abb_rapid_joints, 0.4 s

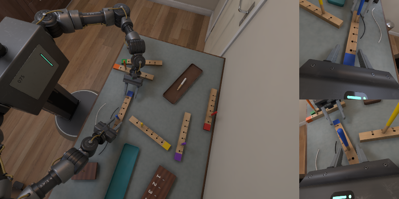R joints 100 42 -124 117 -7 -2 -95, 518 -79 49, 24 78 -57, 96 -29 0, 41. L joints 78 43 -85 100 -43 20 -119, 534 100 39, -1 -80 -60, -100 2 0, 55. Torso joints 602. Base. Camera 716 -203 869, -7 35 -93, 96 28 4
T_ROB_R: MoveAbsJ [100.2,41.6,-124.0,117.1,-7.3,-1.9,-95.1], vmax, fine, tool0;
T_ROB_R: g_MoveTo 40.5;
T_ROB_L: MoveAbsJ [78.2,43.0,-85.3,100.5,-43.0,20.4,-118.9], vmax, fine, tool0;
T_ROB_L: g_MoveTo 55.4;
Set_torso [602.4];
Set_base [0.0,0.0,0.0];

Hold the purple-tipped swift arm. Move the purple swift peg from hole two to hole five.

T_ROB_R: MoveAbsJ [105.4,53.2,-122.8,113.9,-13.7,13.6,-99.1], vmax, fine, tool0;
T_ROB_R: g_MoveTo 58.9;
T_ROB_L: MoveAbsJ [81.3,35.6,-81.5,99.4,-42.6,8.0,-104.3], vmax, fine, tool0;
T_ROB_L: g_MoveTo 43.4;
